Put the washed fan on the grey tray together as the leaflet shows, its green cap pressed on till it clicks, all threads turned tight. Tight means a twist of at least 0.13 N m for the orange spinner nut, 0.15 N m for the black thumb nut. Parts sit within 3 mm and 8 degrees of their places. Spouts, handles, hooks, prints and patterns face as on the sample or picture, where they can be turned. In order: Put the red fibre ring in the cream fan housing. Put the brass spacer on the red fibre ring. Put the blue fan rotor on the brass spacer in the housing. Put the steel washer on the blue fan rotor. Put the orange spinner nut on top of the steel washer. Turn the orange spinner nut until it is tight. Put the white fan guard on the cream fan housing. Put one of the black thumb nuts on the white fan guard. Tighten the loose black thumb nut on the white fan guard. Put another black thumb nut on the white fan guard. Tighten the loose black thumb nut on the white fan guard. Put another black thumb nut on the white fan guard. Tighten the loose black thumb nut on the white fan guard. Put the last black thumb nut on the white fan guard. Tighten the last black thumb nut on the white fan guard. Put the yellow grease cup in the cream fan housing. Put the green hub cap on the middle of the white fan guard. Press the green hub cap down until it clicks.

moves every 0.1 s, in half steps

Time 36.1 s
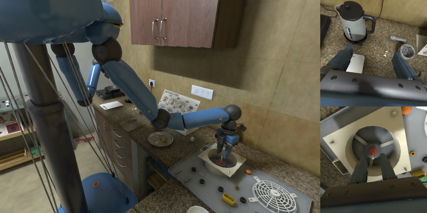C522 R581625403501600500549499413032e502579407 L407577584553571547567500426094e367594503

R513468457514492485500
R517480440518488479500
R520486430521486473500
R522486424523484470500
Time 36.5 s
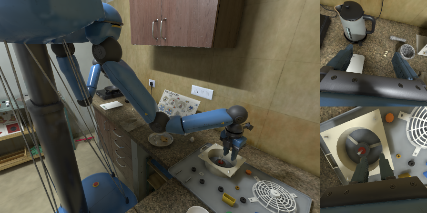C522 R585618390516598514556502417028e500580399 L407577584553571547567500426094e367594503

R522492424521484468500
R520502427519488469500
R516522442515490476500
R511542458510492483500
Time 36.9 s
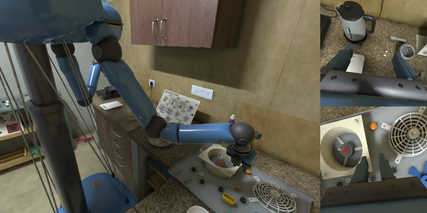C522 R589619375534589530565501424028e497579389 L407577583553570547567500426094e367594503

R507560478506496489500
R502568491 L500500500
R501556498
R500536500
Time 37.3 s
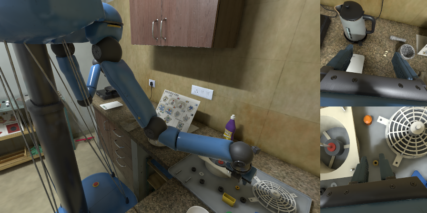C522 R590632372537587533566500425028e496579387 L407577583553571547567500426094e367594503

R500516500
hold
R500500500
hold
hold
